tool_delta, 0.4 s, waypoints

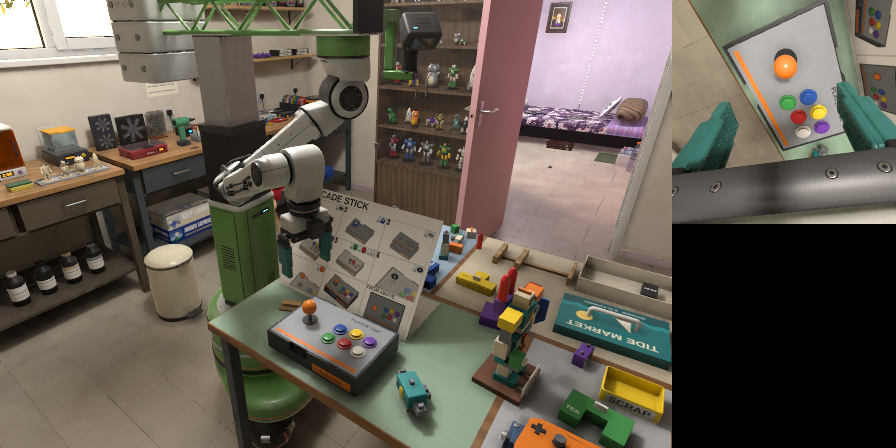R -69 473 788, 0 100 0, 76 0 65, 94. Base. Camera 686, 0 43 90, 100 1 0

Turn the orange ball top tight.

done
